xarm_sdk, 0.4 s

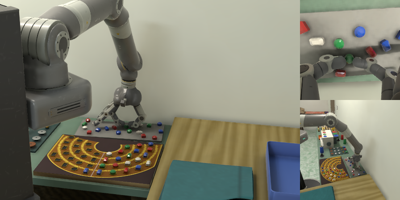R 631 333 21, -3 4 -100, -56 83 5, 12, tips 0 -20 158, 30 119 162, 0 15 160, -30 119 161. Base. Camera -590 -1088 892, 64 67 -37, 73 -68 2
arm.set_servo_cartesian([630.7, 332.5, 20.9, 177.0, -0.1, -145.8])
arm.set_gripper_position(70)
arm.move_thumb(0.0, -20.4, 157.7)
arm.move_index(30.3, 118.9, 162.2)
arm.move_middle(0.0, 15.4, 160.0)
arm.move_ring(-30.3, 119.4, 161.1)
base.move(0.0, 0.0, 0.0)

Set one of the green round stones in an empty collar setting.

arm.set_servo_cartesian([575.7, 323.9, 50.1, 177.0, -0.1, -145.8])
arm.set_gripper_position(58)
arm.move_thumb(0.0, -19.2, 156.8)
arm.move_index(30.3, 120.9, 160.2)
arm.move_middle(0.0, 14.5, 159.5)
arm.move_ring(-30.3, 118.0, 161.8)
base.move(-0.1, 0.0, 0.0)
